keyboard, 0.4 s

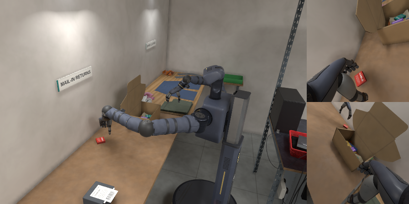R 196 779 1762, -1 100 0, -99 -1 -13, 80, tips 15 -1 124, 21 94 125, 3 94 125, -13 95 122, -28 96 107. L -293 815 1336, 0 100 1, 39 1 -92, 80, tips 15 0 124, 21 -94 126, 4 -94 126, -13 -95 122, -27 -92 108. Base. Camera 1742, 1 41 91, 100 -3 0

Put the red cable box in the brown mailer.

L> a41 f27 w10 q1
